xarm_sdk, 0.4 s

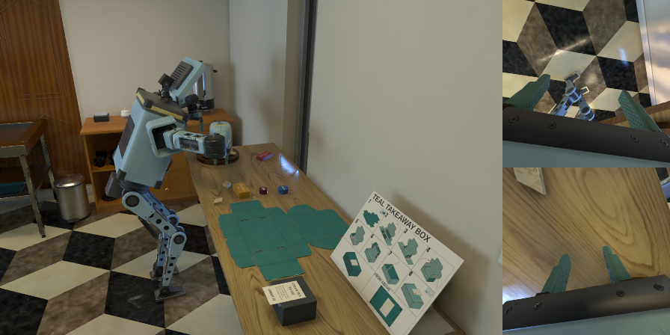R 337 -259 74, 0 0 -100, -86 52 0, 52. L 342 362 86, 0 0 -100, 74 -67 0, 110. Base. Camera -245 -2091 880, 35 85 -40, 92 -38 0
right.set_servo_cartesian([336.7, -259.0, 74.1, 179.8, 0.1, -121.1])
right.set_gripper_position(399)
left.set_servo_cartesian([341.7, 361.6, 86.4, -179.8, 0.2, 47.6])
left.set_gripper_position(849)
base.move(0.0, 0.0, 0.0)

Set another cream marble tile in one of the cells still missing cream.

right.set_servo_cartesian([317.6, -354.8, 74.1, 179.9, 0.2, -119.9])
left.set_servo_cartesian([341.7, 361.6, 86.5, -179.8, 0.1, 47.6])
